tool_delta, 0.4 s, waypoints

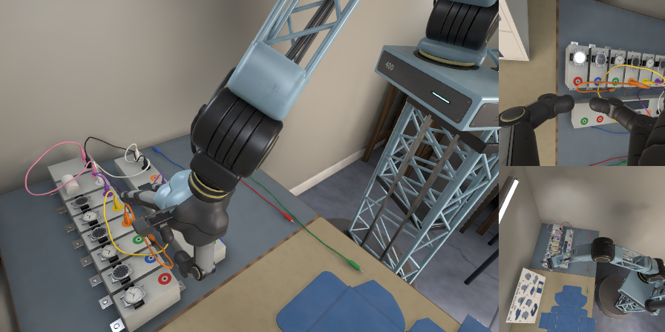R -93 441 315, -35 93 7, -62 -28 73, 21, tips 0 -23 158, 30 125 157, 0 21 160, -30 125 157. Base. Camera 612, 6 61 79, 100 -9 0

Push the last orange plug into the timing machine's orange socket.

R492495525507528502501t500500500i500500500m500500500r500499500 B500500500
